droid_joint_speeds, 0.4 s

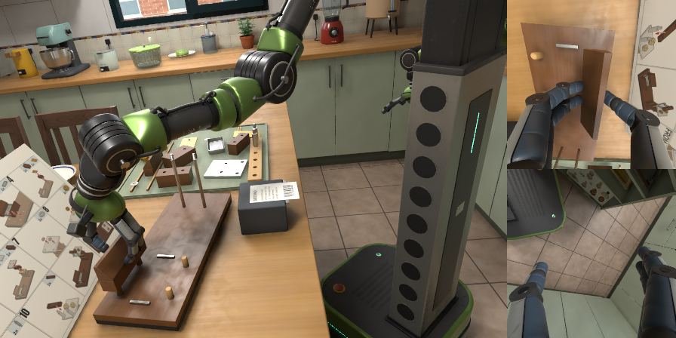R joints 3 -53 126 0 -88 0, 150 -223 856, 42 -2 -91, 91 -4 42, 126, tips 0 -75 146, 12 74 147, -12 74 147. L joints 94 37 56 30 -72 123, 86 856 954, -4 -5 -100, 76 64 -6, 24, tips 0 21 144, 12 -20 146, -12 -20 147. Torso joints 737. Base. Camera -510 947 1386, 72 -51 -47, -62 -77 -11

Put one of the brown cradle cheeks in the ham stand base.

[0.00, 0.00, 0.00, 0.00, 0.00, 0.00, 0.00, 0.000, 0.000, 0.000, 0.000, 0.000, 0.000, 0.000, 0.000, 0.000, 0.00, 0.02, -0.17, 0.03, 0.13, -0.08, 0.93, 0.000, 0.000, 0.000, 0.000, 0.000, 0.000, 0.000, 0.000, 0.000, 0.000, 0.000, 0.000, 0.000]
